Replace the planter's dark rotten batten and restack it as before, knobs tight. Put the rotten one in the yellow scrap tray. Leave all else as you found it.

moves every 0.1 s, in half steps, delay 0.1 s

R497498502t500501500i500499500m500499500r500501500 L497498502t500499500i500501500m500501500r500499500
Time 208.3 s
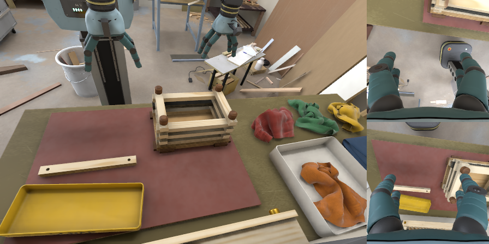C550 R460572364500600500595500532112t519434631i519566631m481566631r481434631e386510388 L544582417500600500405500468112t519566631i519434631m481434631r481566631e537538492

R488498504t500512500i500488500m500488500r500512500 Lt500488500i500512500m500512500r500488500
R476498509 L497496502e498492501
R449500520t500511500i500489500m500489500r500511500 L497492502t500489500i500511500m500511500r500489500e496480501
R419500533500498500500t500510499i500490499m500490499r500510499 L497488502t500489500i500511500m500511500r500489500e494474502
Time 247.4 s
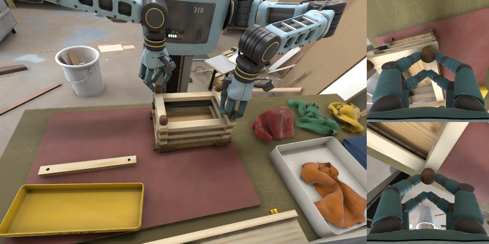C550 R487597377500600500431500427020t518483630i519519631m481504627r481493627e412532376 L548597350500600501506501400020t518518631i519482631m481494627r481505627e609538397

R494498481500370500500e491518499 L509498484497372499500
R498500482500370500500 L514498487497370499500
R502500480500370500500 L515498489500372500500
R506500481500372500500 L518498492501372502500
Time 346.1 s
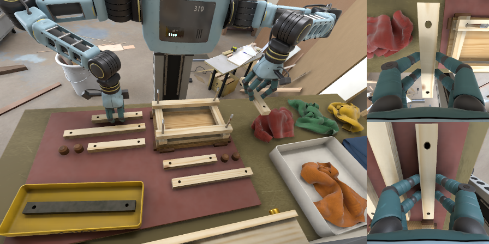C550 R452631366500600500478500597021t518481630i519518630m481519630r481482630e387559401 L574594372500600500402500480020t519518631i519482631m481481631r481518630e631547424

R499442503 L444498491
R501420502 L419498485
R504406501500494500500 L401500483
R516402497500482500500 L399500483
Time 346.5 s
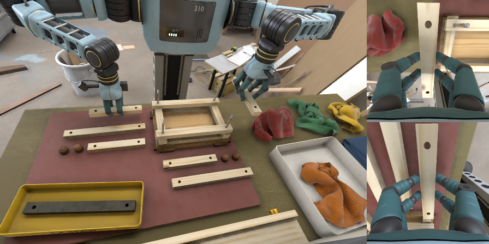C550 R452621366500600500477500597021t518481630i519518630m481519630r481482630e386557403 L564593370500600500402500480020t519518631i519482631m481481631r481518630e627546416

R540400493500456500500 L420506487
R567398486500428500500e540472419 L444510491e476500466
R595398481503402501500 L473510496e480500479
R612400477501384502500
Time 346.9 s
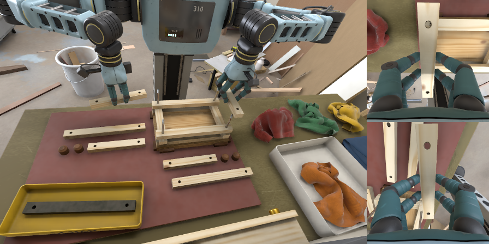C550 R460603364500600499450501587021t518482630i519518630m481519630r481482630e389554397 L551595367500600500402500480020t519518631i519482631m481481631r481518630e618544404

R623414475500372500500
R623436475500370500500
R614476476502378499500
R600512479501392497500 L499498503
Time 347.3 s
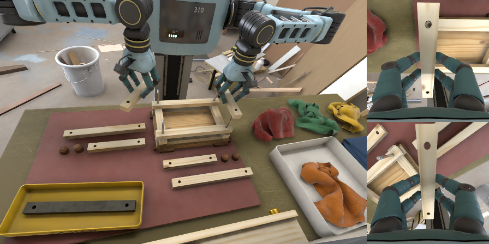C550 R481589359499600500404499528021t518481630i519518630m481519630r481482630e405546377 L550595367500600500402500480020t519518631i519482631m481481631r481518630e617544403

R575532485501420497500
R548534492499448498500
R525522498497474499500
R509510501
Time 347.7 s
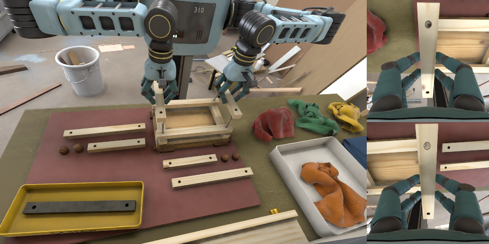C550 R493594356499600501402499483021t518481630i519518630m481519630r481482630e418548368 L550595367500600500402500480020t519518631i519482631m481481631r481518630e617544403

hold
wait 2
R501500502 L499500503
R500502500 L497502503
R500506500500502500500 L497506503
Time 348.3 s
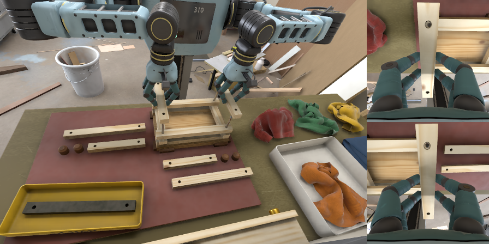C550 R494595356499600500402499480021t518482630i519518630m481519630r481482630e419548367 L550595367500600500402500480020t519518631i519482631m481481631r481518630e617544403

R500508500 L496508501
R501512502 L498510501
R501512502 L499512503
R499512503 L499512503
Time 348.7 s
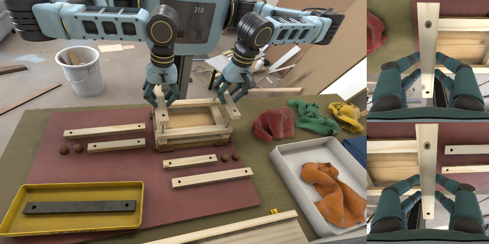C550 R494596356499600500402499481021t518481630i519518630m481519630r481482630e419549367 L550597367500600500402500480020t519518631i519482631m481481631r481518630e617545403

R499512503 L499512503
R499512503 L501512502
R499512503e498500501 L501512502
R501512502e500498500 L501512502
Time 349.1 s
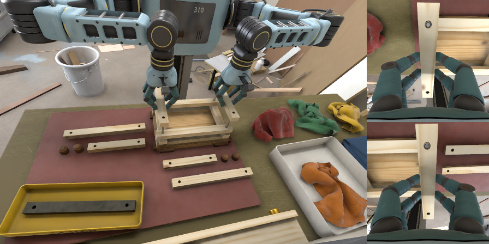C550 R494599356499600500402499481021t518481630i519518630m481519630r481482630e419550367 L549599367500600500402500480020t519518631i519482631m481481631r481518630e617546403

R501512502 L499512503
R501510502 L499510503
R499506503
hold
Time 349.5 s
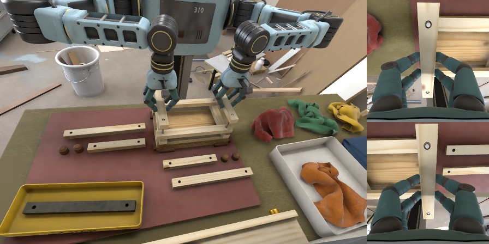C550 R494601356499600500402499481021t518482630i519518630m481519630r481482630e419550367 L549601367500600500402500480020t519518631i519482631m481481631r481518630e617547402

hold
hold
R501512502 L501512502t500487496r500480491
R501526502 L501526502
R499536503 L501536502
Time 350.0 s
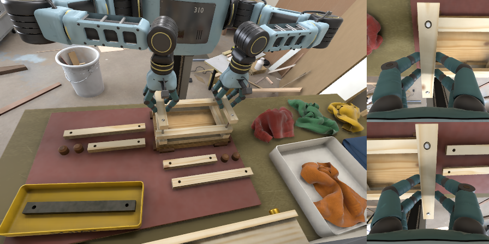C550 R494602356499600500402499481021t518481630i519518630m481519630r481482630e418550367 L549602367500600500402500480020t519518631i519482631m481481631r481518630e617547402

R499536503 L501536502
R499536503 L499538503
R499536503 L499536503
R501528502 L499528503
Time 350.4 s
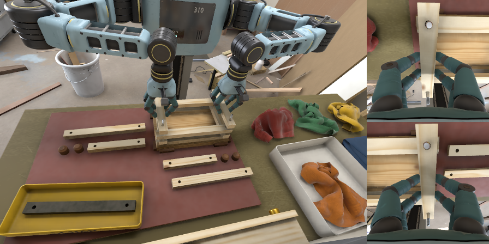C550 R494609356499600500402499481021t518481630i519518630m481519630r481482630e418553367 L550609367500600500402500480020t519518631i519482631m481481631r481518630e618550402

R501520502 L501520502
hold
hold
hold
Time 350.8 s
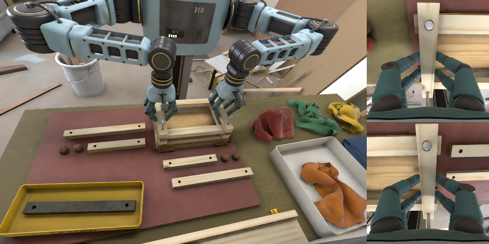C550 R494613356499600500402499481021t518481630i519518630m481519630r481482630e419555367 L549613367500600500402500480020t519518631i519482631m481481631r481518630e617552402

R499500503t500508498i500486495m500486495r500514495 L499500503t500490497i500517493m500515495r500484494
Rt500503500i500495499m500495499r500505499 Lt500497499i500506498m500505498r500495498
Rt500499500i500501500m500501500r500499500 Lt500501500i500499500m500499500r500501500
Rt500497500i500503500m500503500r500497500 Lt500503500i500497500m500497500r500503500
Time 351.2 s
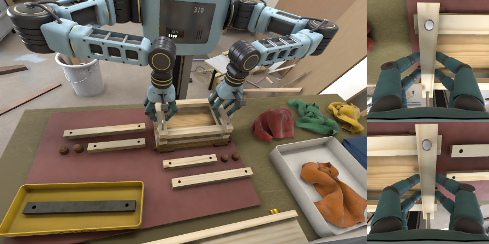C550 R494613356499600500402499481022t518481631i519519630m481519630r481481631e418555367 L549613367500600500402500480022t519519631i519481631m481481631r481519631e617552402

Rt500495500i500505500m500505500r500495500 Lt500505500i500495500m500495500r500505500
Rt500493500i500507500m500507500r500493500 Lt500510499i500491500m500491500r500509500
Lt500507499i500493500m500494500r500507500
Lt500504500i500496500r500504500
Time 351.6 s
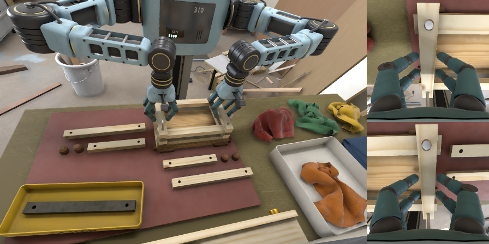C550 R494613356499600500402499481034t518475630i519525631m481525631r481476631e418555367 L549613367500600500402500480035t519526631i519475631m481475631r481525631e617552402

L501498502
hold
R501496502 L501494502
R501486502 L500484500
R496474501 L501468496500496500500
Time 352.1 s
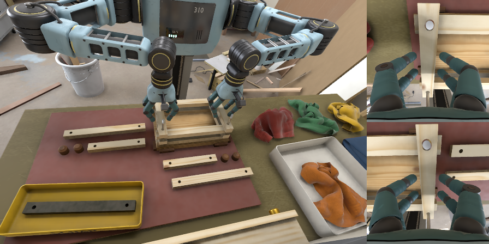C550 R494613356499600500402499481039t518473630i519527631m481527631r481473631e418555367 L550613367500600500402500480040t519528631i519472631m481472631r481527631e617552402

R485456501500510500500t500500501m500500501 L501442477500478500500
R470446498500522500500 L500420451500458500500e480464484
R444454491500542500500 L502406417500430500500e466454474
R418472488500562500500 L505406389500406500500
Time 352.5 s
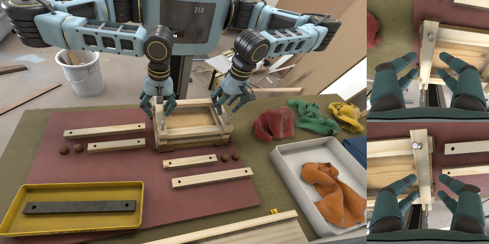C550 R491605355500600500401500489039t518473631i519527631m481528631r481473631e416553368 L550602361499600500406499465040t519528631i519472631m481472631r481527631e616549401

R394490485500580500500 L506426367500390500500
R378502482500592500500 L505454359500382500500
R372518482500598500500 L506502356500378500500
R369536481501600502500 L508544360497380499500
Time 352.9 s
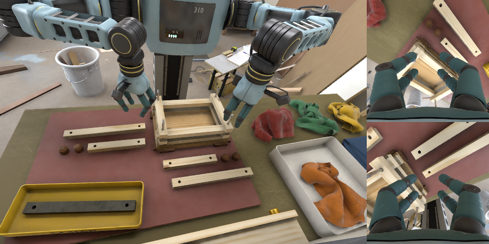C550 R472604352500600500407500537039t518473631i519527631m481528631r481473631e403553378 L551590338499600501448500414040t519528631i519472631m481472631r481528631e606542393

R369558481501602502500 L508576373497392497500
R372572482501600502500 L508590394497410497500
R381578485501592502500 L505596429496438499500
R395574489501580502500 L505598458496464499500
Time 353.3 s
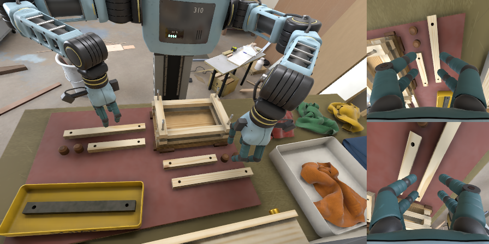C550 R449614348501600500446500584039t518473631i519527631m481528631r481473631e390556395 L552603316499600502509502400040t519528631i519472631m481472631r481528631e590547384

R423558492499558503500 L505596484496484499500
R450538496499538503500 L505590496
R476520498499520503500 L503572501
L501550502
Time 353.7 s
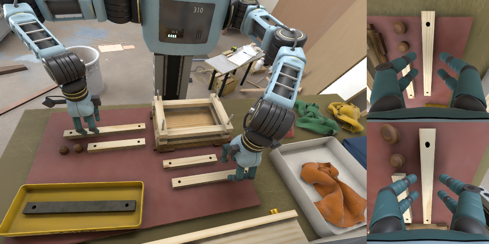C550 R436624347500600500478500598039t518473631i519527631m481528631r481473631e386557404 L552619312499600500520500402040t519528631i519472631m481472631r481528631e584555382

R498500501 L501526504
hold
hold
hold
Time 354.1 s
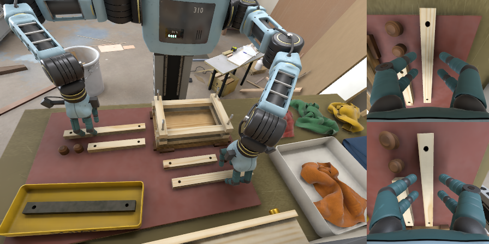C550 R435624346500600500480500598039t518473631i519527631m481528631r481473631e386558404 L552624312499600500520500402040t519528631i519472631m481472631r481527631e584558382

hold
hold
R503498503
hold
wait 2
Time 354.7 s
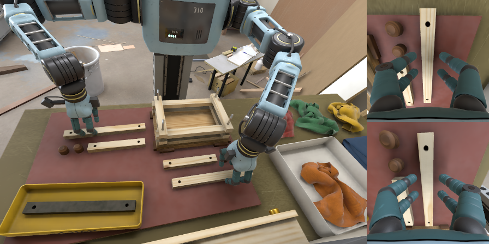C550 R435624347499600500480500598039t518473631i519527631m481528631r481473631e386558404 L552624312499600500519500402040t519528631i519472631m481472631r481527631e584558382

R505504503500498500500t500501499m500498499 L503506501t500499500i500501500m500501500
R507512502500496500500t500505499i500494499m500492498r500506499 L503514501t500495499i500507499m500507499r500494499
R507526502t500501499i500500501m500499499r500500501 L503526503t500499500i500501500m500501500r500500501
R505534503t500505499i500492499m500492498r500508499 L503534503t500494498i500509498m500509498r500491498
R503532503t500499501i500501501m500502501r500499501 L503532503t500501500i500499500m500499500r500501500
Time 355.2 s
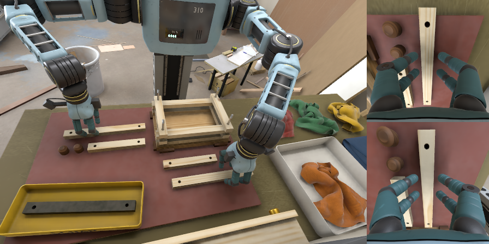C550 R436626346500600500478500598033t518476631i519525630m481523630r481475630e386558403 L552626312499600500519500402033t519525631i519475631m481476631r481525630e583560382

R503524503t500499501 L501524502r500501500
R501512502 L501514502t500502501m500496501
Rr500498500 Li500498501r500502501
hold
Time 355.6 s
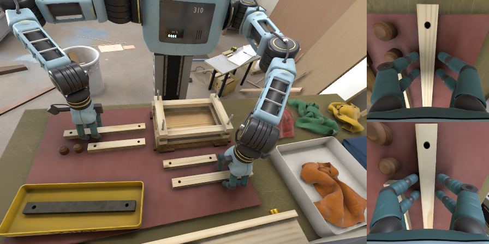C550 R436631347499600500478499598034t518475631i519525631m481524631r481475631e387559402 L552631312499600500520500402034t519526631i519476630m481476630r481525630e582562381

L501498504
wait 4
Rt500511500i500489500m500489500r500511500 Lt500489500i500511500m500511500r500488500
Rt500504499i500494499m500494499r500505499 Lt500496499i500506499m500505499r500494499
Rt500504500i500495500m500496500r500504500 Lt500496500i500504500m500504500r500496500
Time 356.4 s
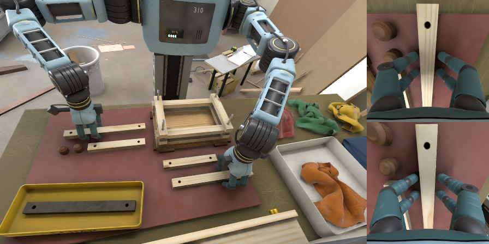C550 R436632346500600500478500598032t518476631i519524631m481524631r481476631e387559402 L552631312499600500519500402032t519524631i519476631m481476631r481524631e582562382

Rt500501500m500499500r500501500 Lt500498500i500502500m500502500r500498500
Rt500508498i500491497m500491497r500509497 Lt500492498i500510497m500510497r500489497
Rt500513496i500482494m500482494r500517494 Lt500487496i500518494m500518494r500481494
Rt500515494i500477491m500478491r500522492 Lt500485494i500523490m500522491r500478491
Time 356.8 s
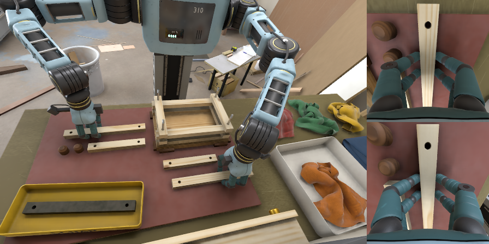C550 R436632346500600500478500598022t518481631i519520631m481519631r481481631e387559402 L552631312499600500519500402022t519519631i519480631m481480631r481519631e582562382

Ri500478491 Lt500487495
Rr500520492 Lr500480491
Rm500479491
R501490502 L501490504
R501478502 L501478504
R503454503 L501454504
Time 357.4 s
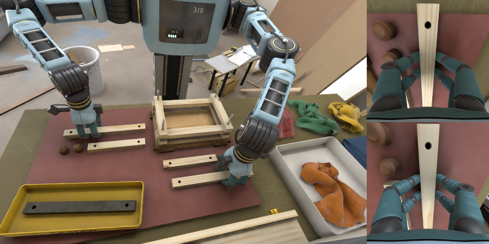C550 R436631346500600500478500598021t518482631i519519631m481518631r481482631e387559403 L552631312499600500519500402020t519518631i519481631m481481631r481518631e582562382

R503430503 L502430506
R506410504 L496410518
R513400506 L486400539
R533398516 L472398567
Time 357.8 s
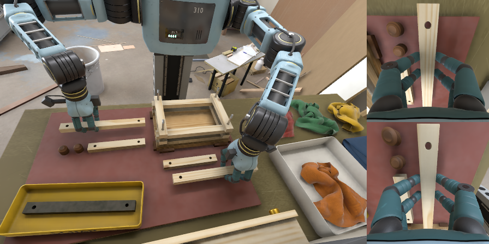C550 R436621346500600500478500598021t518482631i519519631m481518631r481482631e386557404 L552621312500600499520499402020t519518631i519481631m481481631r481518631e585557382

R562398528e511480471 L459396596e553438524
R590400541 L449400617
R614402550500502500500 L444406629
R629416558 L449426618
